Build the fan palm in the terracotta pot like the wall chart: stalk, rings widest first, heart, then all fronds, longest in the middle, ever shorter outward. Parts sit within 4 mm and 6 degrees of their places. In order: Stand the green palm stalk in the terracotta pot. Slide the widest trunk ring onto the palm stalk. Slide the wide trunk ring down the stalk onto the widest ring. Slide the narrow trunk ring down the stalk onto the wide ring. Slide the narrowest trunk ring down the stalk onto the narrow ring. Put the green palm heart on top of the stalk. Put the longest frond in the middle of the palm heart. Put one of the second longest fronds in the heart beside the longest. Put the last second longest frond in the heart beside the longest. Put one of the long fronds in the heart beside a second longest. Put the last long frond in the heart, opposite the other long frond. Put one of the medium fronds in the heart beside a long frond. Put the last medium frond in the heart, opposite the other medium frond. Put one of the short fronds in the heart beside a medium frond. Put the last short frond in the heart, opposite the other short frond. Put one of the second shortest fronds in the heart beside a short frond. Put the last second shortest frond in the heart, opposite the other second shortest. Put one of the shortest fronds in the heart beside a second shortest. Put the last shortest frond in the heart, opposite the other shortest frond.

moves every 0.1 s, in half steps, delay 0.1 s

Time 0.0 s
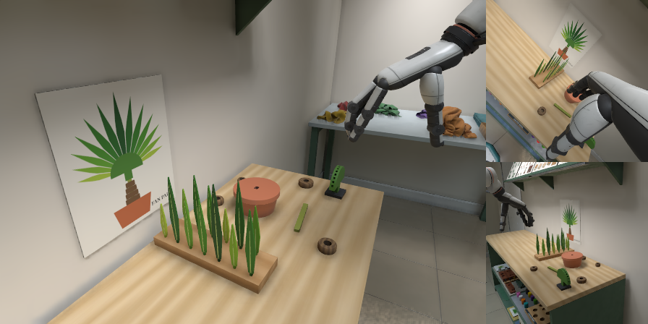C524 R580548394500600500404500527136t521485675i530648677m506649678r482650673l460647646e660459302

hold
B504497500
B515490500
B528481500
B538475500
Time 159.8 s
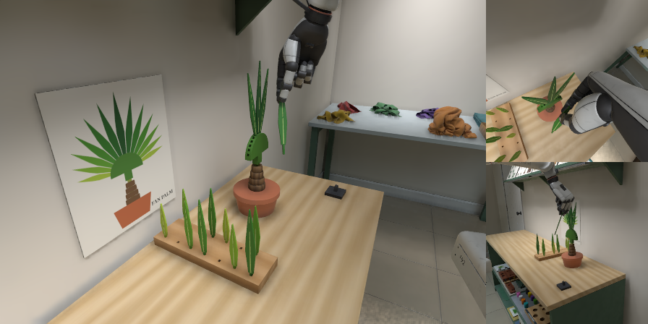C524 R527534443476590464486533593000t522556676i523576677m509563589r485560580l469559572e618461357

R515484545501478514500
R513484545501478516500
R511484545501480516500
R507486544503478518500
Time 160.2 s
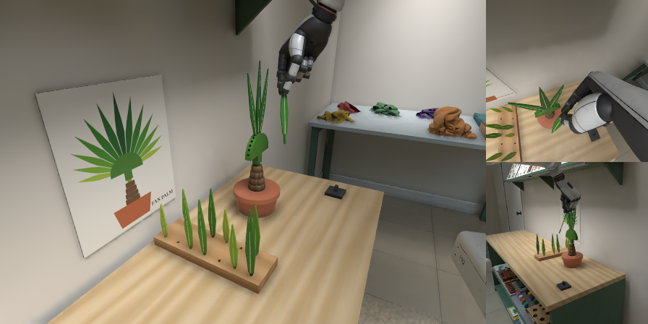C524 R529530453474588459467531589000t522556676i523576677m509563589r485560580l469559572e618463363

R503486542503478520500
R501486542503478522500
R499486540503478524500
R495486540506476526500
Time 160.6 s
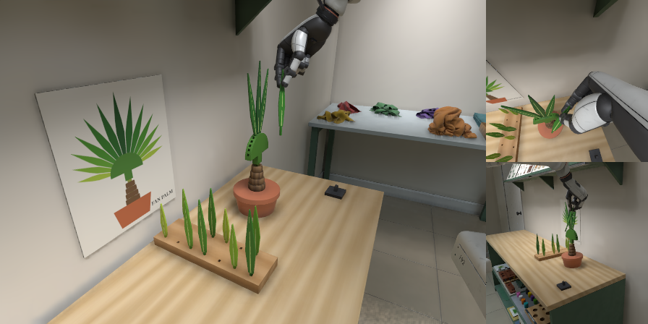C524 R529527463469584456448523582000t522556676i523576677m509563589r485560580l469559572e617466373

R492486537506476526500
R490486533506478528500
R490488527506480528500
R489494517503482524500
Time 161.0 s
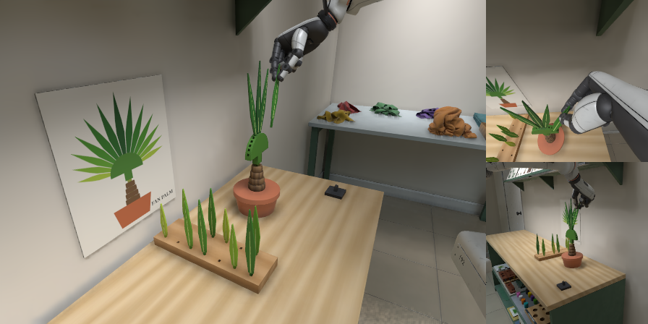C524 R526524471462580453430508571000t522556676i523576677m509563589r485560580l469559572e616472383

R488502505501488518500
R490516493501494512500
R493526484
R495518488
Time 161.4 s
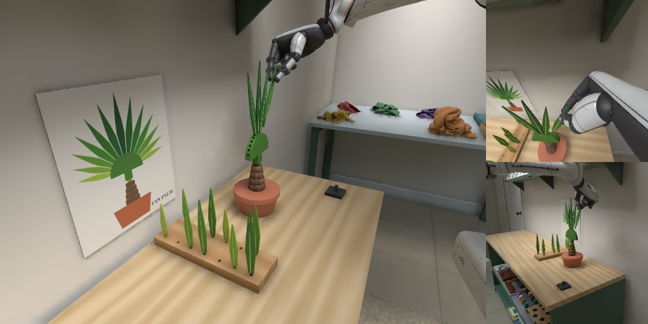C524 R524525472458576451424499565000t522556676i523576677m509563589r485560580l469559572e616476389

R500504494
hold
hold
hold
hold
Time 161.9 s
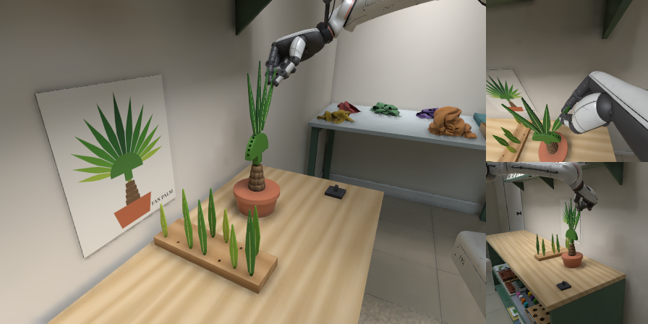C524 R523528471457576451424499565000t522556676i523576677m509563589r485560580l469559572e616475388

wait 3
R500498494
hold
hold
R502496496
hold
hold
